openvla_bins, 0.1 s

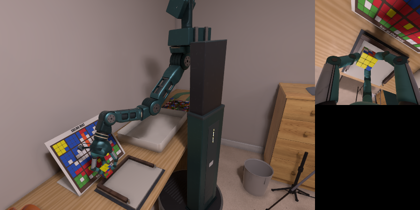R -248 298 750, 6 92 38, 50 -36 79, 44, tips 0 -29 152, 27 15 152, -27 15 152. Base. Camera 1443, -7 -92 -38

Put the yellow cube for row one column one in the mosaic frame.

129 132 130 128 128 128 50 128 128 128 128 128 128 128 128 128 128 128 128
